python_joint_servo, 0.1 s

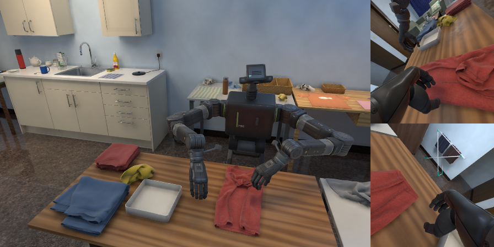R joints 98 33 -79 72 74 -64 19, 683 -160 118, 0 0 -100, 93 37 0, 39, tips 15 20 124, 21 74 125, 4 74 125, -13 75 122, -28 76 109. L joints 90 45 -77 103 90 -57 -6, 522 88 89, 2 -7 -100, -47 88 -7, 36, tips 15 -21 124, 21 -72 126, 4 -72 125, -13 -73 122, -27 -75 109. Torso joints 182. Base. Camera 1511 19 843, -87 -26 -42, -28 96 -2
right.servo_j([1.709, 0.575, -1.383, 1.261, 1.295, -1.109, 0.336])
right.gripper.move(0.039)
right.move_thumb(0.015, 0.020, 0.124)
right.move_index(0.021, 0.074, 0.125)
right.move_middle(0.004, 0.074, 0.125)
right.move_ring(-0.013, 0.075, 0.122)
right.move_little(-0.028, 0.076, 0.109)
left.servo_j([1.571, 0.786, -1.339, 1.798, 1.570, -0.993, -0.105])
left.gripper.move(0.036)
left.move_thumb(0.015, -0.021, 0.124)
left.move_index(0.021, -0.072, 0.126)
left.move_middle(0.004, -0.072, 0.125)
left.move_ring(-0.013, -0.073, 0.122)
left.move_little(-0.027, -0.075, 0.109)
torso.move(0.182)
base.move(0.000, 0.000, 0.000)

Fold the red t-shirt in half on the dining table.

right.servo_j([1.707, 0.504, -1.386, 1.189, 1.287, -1.100, 0.327])
right.move_ring(-0.013, 0.074, 0.122)
right.move_little(-0.028, 0.077, 0.109)
left.servo_j([1.622, 0.726, -1.361, 1.679, 1.499, -1.026, 0.016])
left.gripper.move(0.037)
left.move_middle(0.004, -0.073, 0.125)
torso.move(0.181)
